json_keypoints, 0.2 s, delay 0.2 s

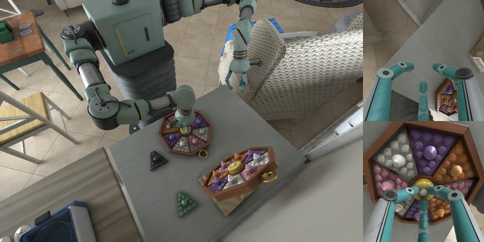R 456 18 48, 0 0 -100, -93 36 0, 23, tips 0 -20 146, 16 9 146, -17 10 146. L 454 348 135, 36 -10 -93, 90 -24 38, 46, tips 0 31 146, 27 -16 147, -27 -16 147. Base. Camera 792 -199 763, -45 26 -85, 55 83 -3
{"right": {"points": [456.0, 18.2, 168.3, 476.2, 10.1, 48.4, 436.3, 25.5, 48.2], "thumb": [0.0, -19.9, 146.1], "index": [16.3, 9.3, 145.7], "middle": [-16.8, 9.8, 145.7]}, "left": {"points": [409.9, 359.9, 245.9, 483.3, 340.1, 147.2, 423.8, 356.0, 122.2], "thumb": [0.0, 30.7, 146.2], "index": [27.1, -15.8, 146.9], "middle": [-27.2, -16.2, 146.9]}, "base": [0.0, 0.0, 0.000]}

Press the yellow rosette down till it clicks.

{"right": {"points": [455.2, 17.0, 208.5, 519.6, -7.9, 88.7, 391.2, 41.6, 88.4], "thumb": [0.0, -64.4, 146.1], "index": [62.8, 36.2, 144.2], "middle": [-58.0, 33.2, 145.9]}, "left": {"points": [411.8, 360.3, 245.0, 485.1, 340.5, 146.3, 425.6, 356.4, 121.4], "thumb": [0.0, 30.8, 146.2], "index": [26.5, -15.7, 146.7], "middle": [-27.2, -16.0, 146.9]}}
